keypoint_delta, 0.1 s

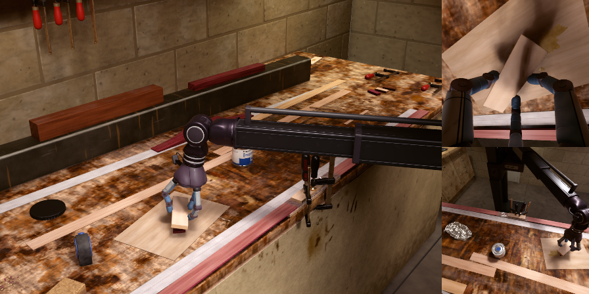R -111 792 1284, -19 98 -1, 98 19 5, 51, tips 0 -39 147, 26 16 145, -26 16 146. Camera 841, -1 42 91, 100 1 0

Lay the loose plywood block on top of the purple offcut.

R500504500514502501485496499t500514497i502491499m499490499
